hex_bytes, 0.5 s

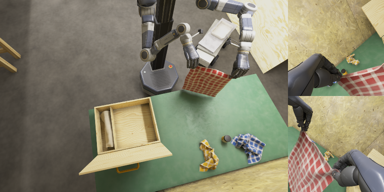R 320 854 572, 20 93 -30, 28 -35 -90, 0, tips 15 48 122, 21 57 126, 3 54 124, -12 47 120, -28 52 109. L 552 854 496, -12 93 -34, 5 35 94, 0, tips 14 -47 124, 23 -53 127, 4 -51 126, -12 -43 120, -28 -49 109. Base. Camera 2060, 0 92 39, 100 0 0

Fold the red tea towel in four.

7FD800800800800800FFF8008008008008008008008008008008008008008008008037FF800800800800FFF8008008008008008008008008008008008008008008008E59EC672
